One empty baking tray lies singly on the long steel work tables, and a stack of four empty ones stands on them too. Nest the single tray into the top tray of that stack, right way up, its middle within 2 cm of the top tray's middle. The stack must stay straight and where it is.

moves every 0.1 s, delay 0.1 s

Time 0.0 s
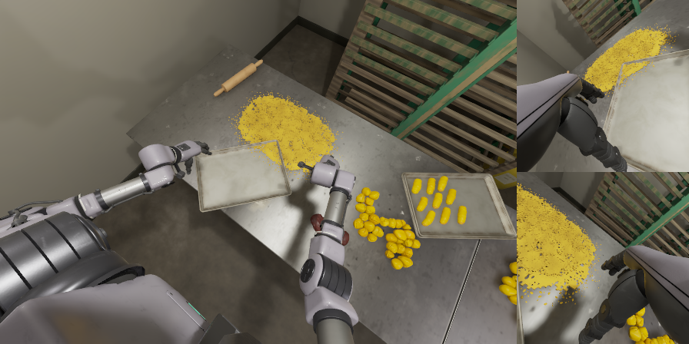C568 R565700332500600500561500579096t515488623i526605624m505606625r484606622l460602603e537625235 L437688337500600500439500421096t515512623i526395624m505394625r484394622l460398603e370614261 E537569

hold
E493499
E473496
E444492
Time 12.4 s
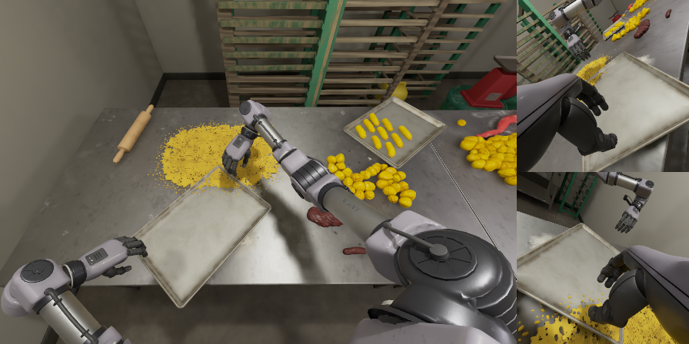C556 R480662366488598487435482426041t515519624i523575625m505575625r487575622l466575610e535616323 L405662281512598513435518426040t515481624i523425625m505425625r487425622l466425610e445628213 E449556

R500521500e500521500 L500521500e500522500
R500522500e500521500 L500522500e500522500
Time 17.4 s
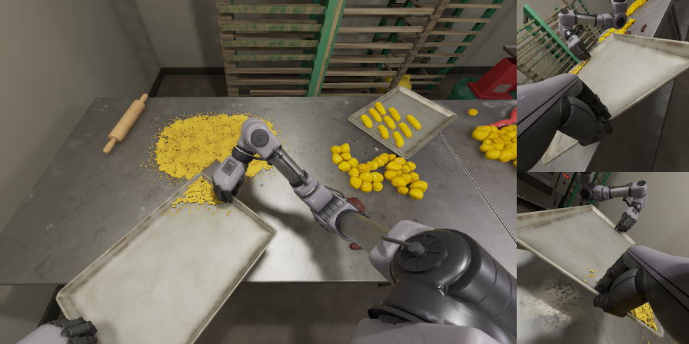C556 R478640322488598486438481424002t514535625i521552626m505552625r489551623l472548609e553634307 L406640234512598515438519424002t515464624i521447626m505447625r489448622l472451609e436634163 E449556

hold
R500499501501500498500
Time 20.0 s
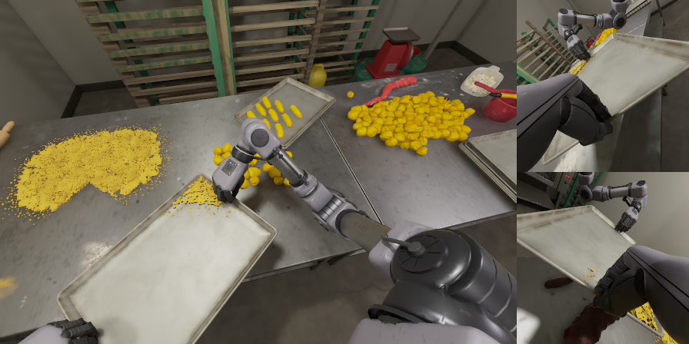C556 R478640322489598485438481424002t514535625i521552626m505552625r489551623l472548609e553634307 L406640234511598514438518424002t515464624i521447626m505447625r489448622l472451609e436634163 E449556

B453464480
B458468482
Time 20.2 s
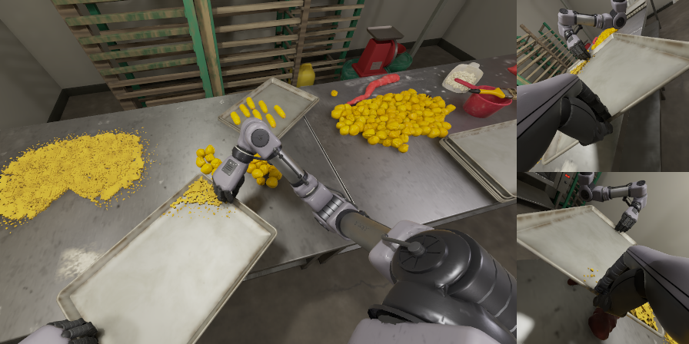C556 R478640322488598485438481424002t514535625i521552626m505552625r489551623l472548609e549634308 L406640234511598514438518424002t515464624i521447626m505447625r489448622l472451609e433634163 E449556

B464472484
R497499501502500499500 B469476487
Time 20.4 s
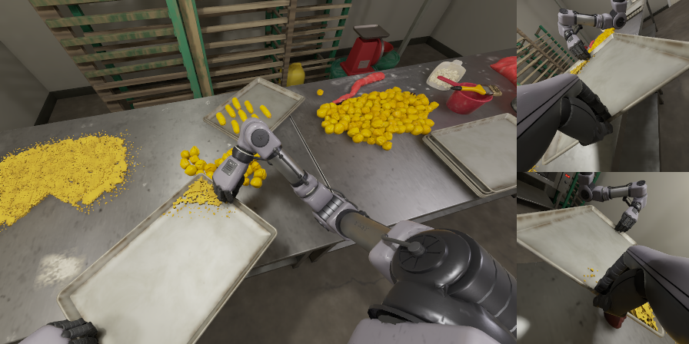C556 R478640322489598485438481424002t514535625i521552626m505552625r489551623l472548609e553634307 L406640234511598514438518424002t515464624i521447626m505447625r489448622l472451609e436634163 E449556

R498499500 B475480490
B482486493
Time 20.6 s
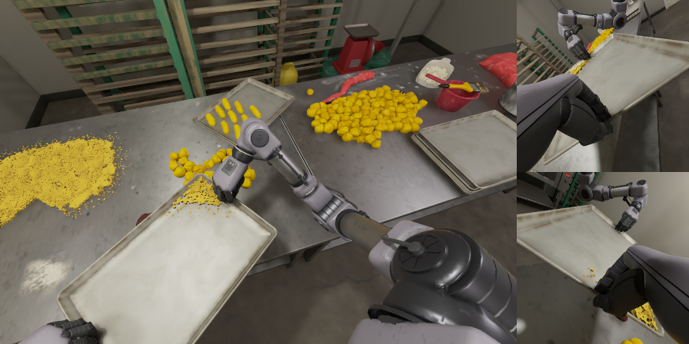C556 R478640322489598486438482423002t514535625i521552626m505552625r489551623l472548609e552634307 L406640234511598514438518424002t515464624i521447626m505447625r489448622l472451609e436634163 E449556

B489491495
hold
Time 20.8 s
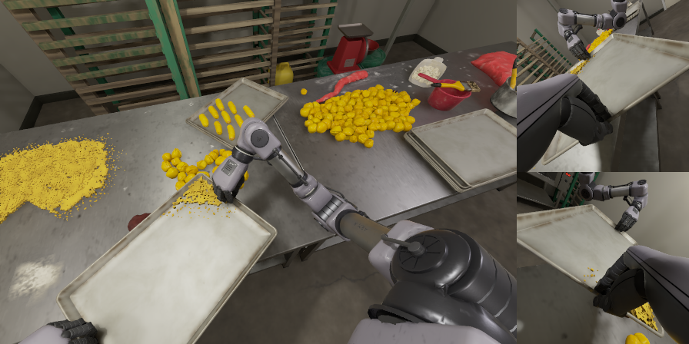C556 R478640322489598486438482423002t514535625i521552626m505552625r489551623l472548609e551634307 L406640234511598514438518424002t515464624i521447626m505447625r489448622l472451609e435634163 E449556

B498495498
B495489496
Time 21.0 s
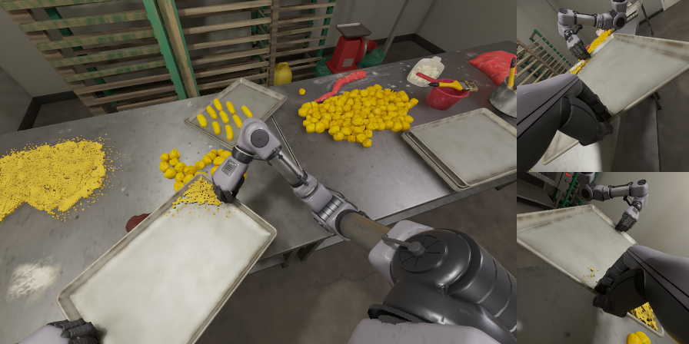C556 R478640322489598486438482423002t514535625i521552626m505552625r489551623l472548609e552634307 L406640234511598514438518424002t515464624i521447626m505447625r489448622l472451609e436634163 E449556

B491480493
R504499502 B487472490
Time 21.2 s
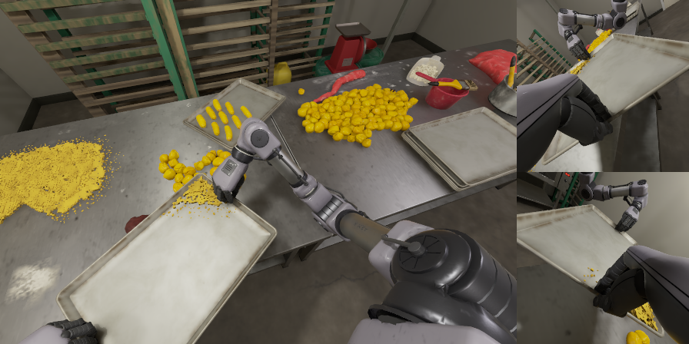C556 R477640322488598486438482423002t514535625i521552626m505552625r489551623l472548609e553634307 L406639234511598514438518424002t515464624i521447626m505447625r489448622l472451609e436634163 E449556

B483464487
B480458484
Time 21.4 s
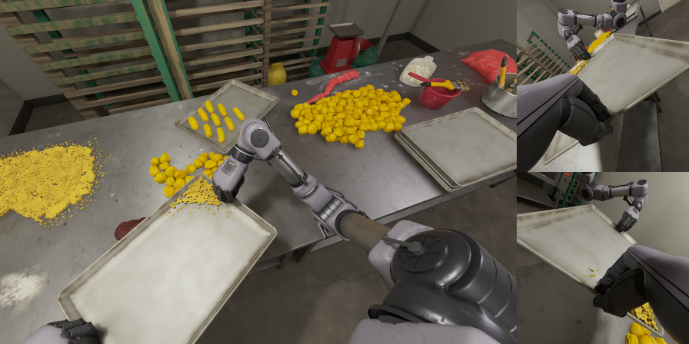C556 R477640322489598486438482423002t514535625i521552626m505552625r489551623l472548609e553634307 L406640234511598514438518424002t515464624i521447626m505447625r489448622l472451609e436634163 E449556

B477453482
B475447480
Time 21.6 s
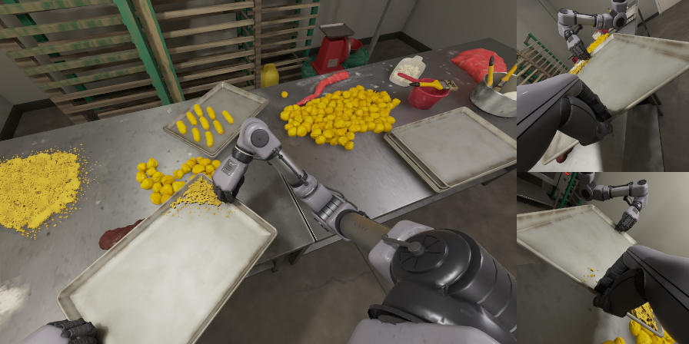C556 R478640322489598486438482423002t514535625i521552626m505552625r489551623l472548609e553634307 L406640234511598514438518424002t515464624i521447626m505447625r489448622l472451609e436634163 E449556

B472442478
B470437477
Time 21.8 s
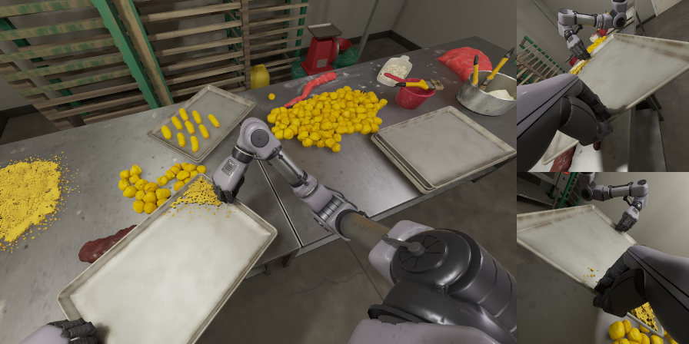C556 R478640322488598486438482423002t514535625i521552626m505552625r489551623l472548609e553634307 L406639234511598514438518424002t515464624i521447626m505447625r489448622l472451609e436634163 E449556

B469436476
B468434476
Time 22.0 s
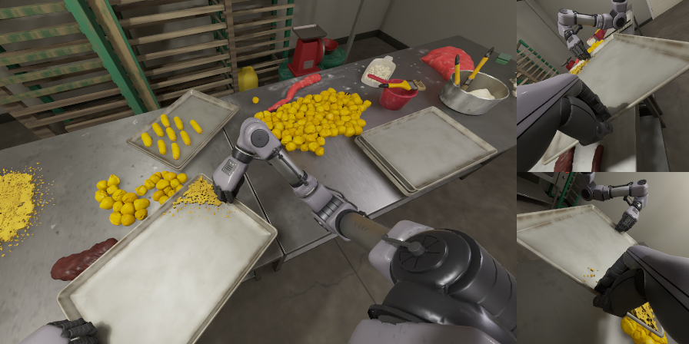C556 R478640322489598486438482423002t514535625i521552626m505552625r489551623l472548609e548634306 L406640234511598514438518424002t515464624i521447626m505447625r489448622l472451609e433634161 E449556

B467432474
Lt506462480 B467432475
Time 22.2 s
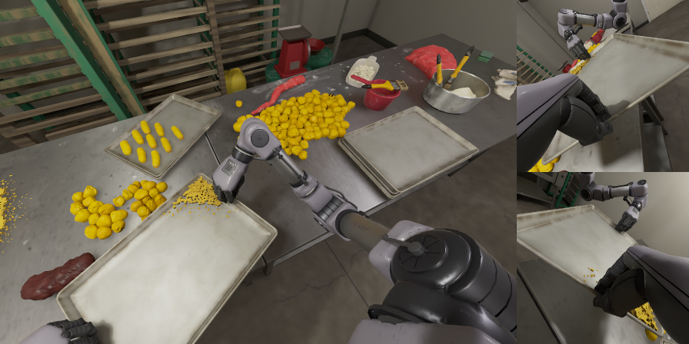C556 R478640322488598486438482423002t514535625i521552626m505552625r489551623l472548609e548634306 L406639234511598514438518424002t515464624i521447626m505447625r489448622l472451609e433634161 E449556

B468433475
B468434476
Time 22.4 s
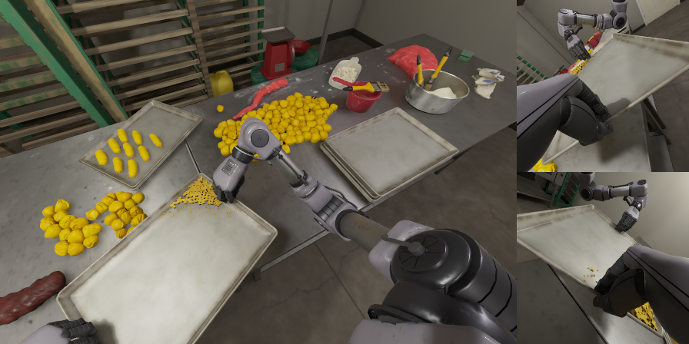C556 R478640322488598486438482423002t514535625i521552626m505552625r489551623l472548609e553634307 L406640234511598514438518424002t515464624i521447626m505447625r489448622l472451609e436634163 E449556

B471438477
B472442478
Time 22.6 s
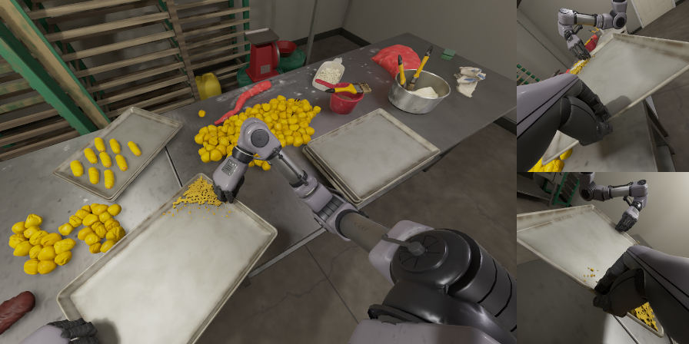C556 R478640322489598486438482423002t514535625i521552626m505552625r489551623l472548609e548634306 L406640234511598515438518424002t515464624i521447626m505447625r489448622l472451609e433634161 E449556

B474447480
B477452482
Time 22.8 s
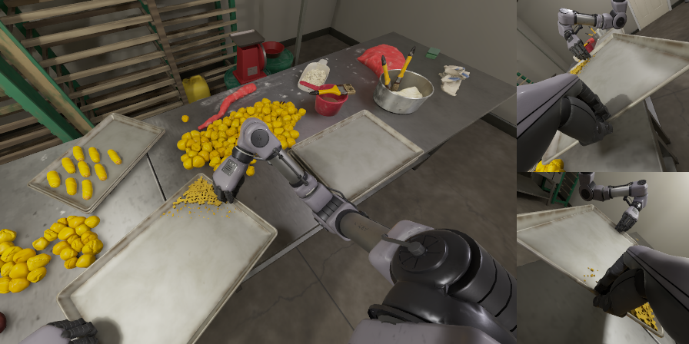C556 R478640322489598486438482423002t514535625i521552626m505552625r489551623l472548609e553634307 L406640234511598514438518424002t515464624i521447626m505447625r489448622l472451609e436634163 E449556

B480458484
B483464486
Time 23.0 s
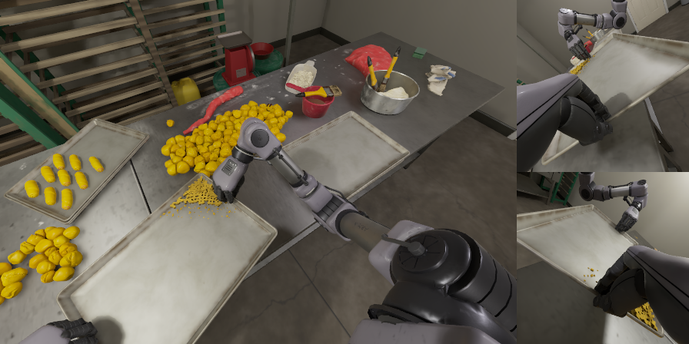C556 R478640322489598486438482423002t514535625i521552626m505552625r489551623l472548609e552634307 L406640234511598514438518424002t515464624i521447626m505447625r489448622l472451609e436634163 E449556

B486470489
B490478492
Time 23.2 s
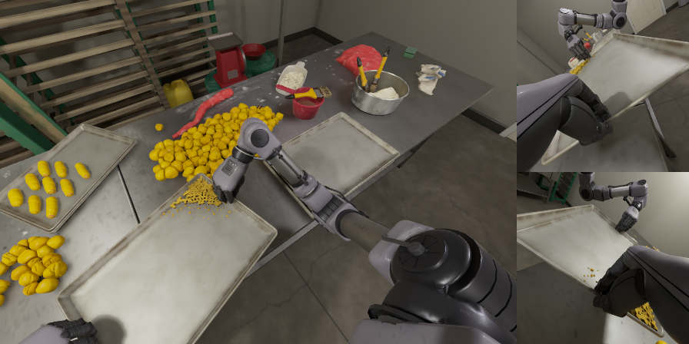C556 R478640322489598486438482423002t514535625i521552626m505552625r489551623l472548609e552634307 L406640234511598514438518424002t515464624i521447626m505447625r489448622l472451609e436634163 E449556

B494486495
B498494498
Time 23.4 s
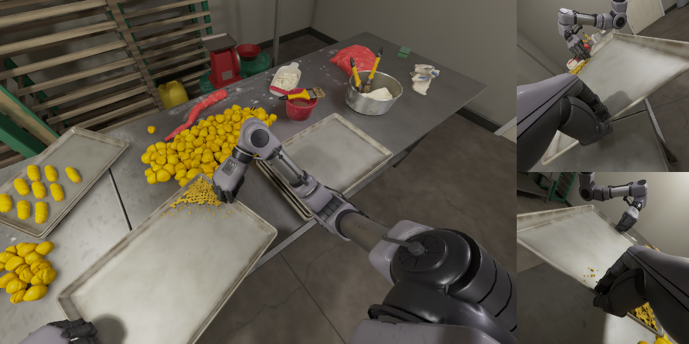C556 R478640322489598486438482423002t514535625i521552626m505552625r489551623l472548609e552634307 L406640234511598514438518424002t515464624i521447626m505447625r489448622l472451609e436634163 E449556

B499495498
B499490497
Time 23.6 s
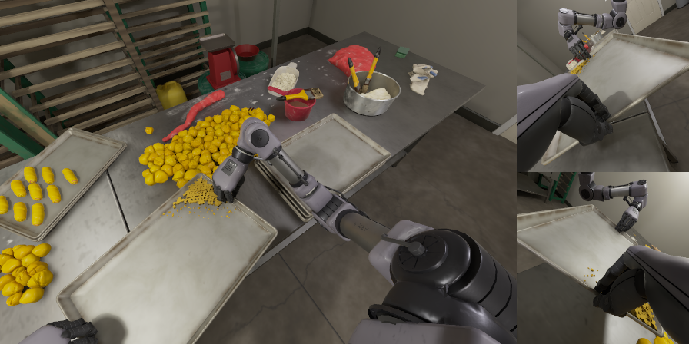C556 R478640322488598486438482423002t514535625i521552626m505552625r489551623l472548609e553634307 L406640234511598514438518424002t515464624i521447626m505447625r489448622l472451609e436634163 E449556

B498480493
B497470490
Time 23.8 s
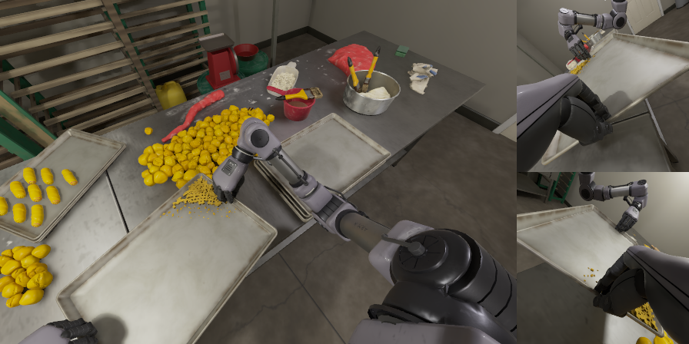C556 R477640322489598486438482423002t514535625i521552626m505552626r489551623l472548609e553634307 L406639234511598514438518424002t515464624i521447626m505447625r489448622l472451609e436634163 E449556

B495462488
B494455486
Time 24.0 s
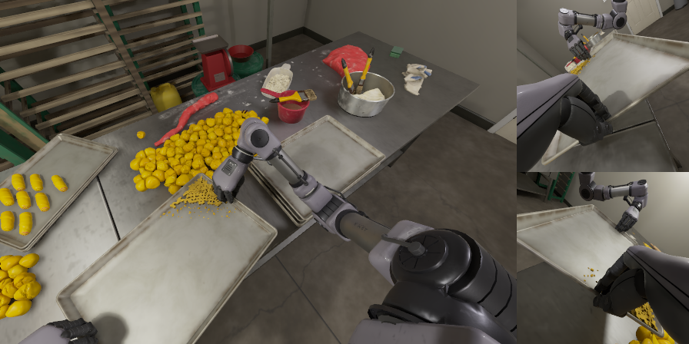C556 R478640322489598486438482423002t514535625i521552626m505552625r489551623l472548609e553634307 L406640234511598514438518424002t515464624i521447626m505447625r489448622l472451609e436634163 E449556

B494449484
B493443481
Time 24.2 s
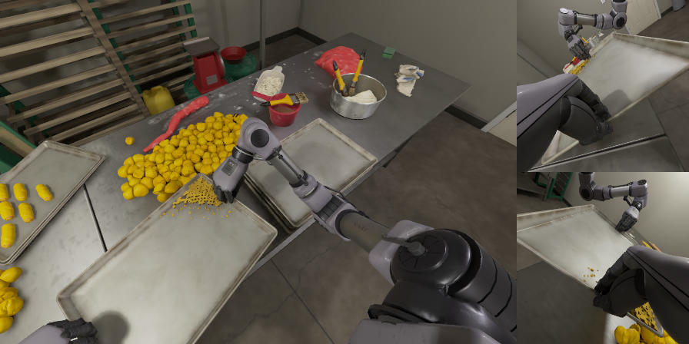C556 R478640322489598486438482423002t514535625i521552626m505552626r489551623l472548609e553634307 L406640234511598514438518424002t515464624i521447626m505447625r489448622l472451609e436634163 E449556

B492438479
B491434478
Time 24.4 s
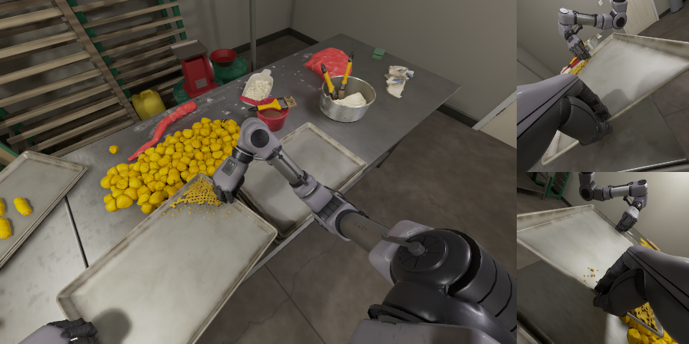C556 R478640322489598486438482423002t514535625i521552626m505552625r489551623l472548609e553634307 L406640234511598515438518424002t515464624i521447626m505447625r489448622l472451609e436634163 E449556

B491429477
B491426476
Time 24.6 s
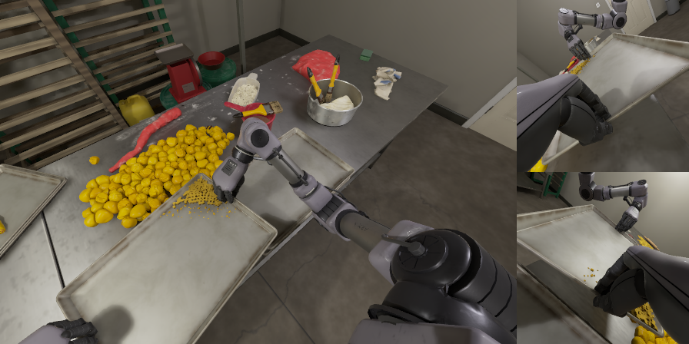C556 R478640322488598486438482423002t514535625i521552626m505552626r489551623l472548609e553634307 L406640234511598514438518424002t515464624i521447626m505447625r489448622l472451609e436634163 E449556

B491426475
B490427476
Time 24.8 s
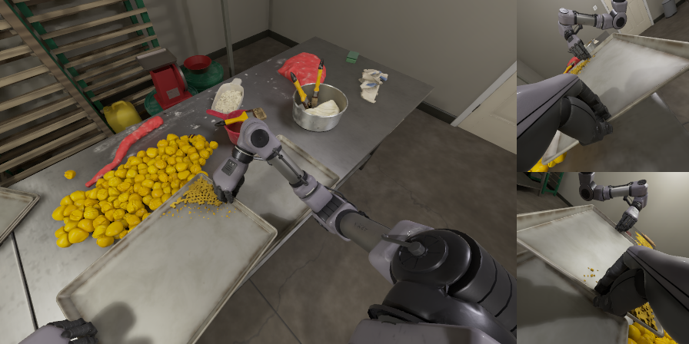C556 R478640323489598486438482423002t514535625i521552626m505552625r489551623l472548609e552634307 L406640234511598515438518424002t515464624i521447626m505447625r489448622l472451609e436634163 E449556

B490426476
B490428477
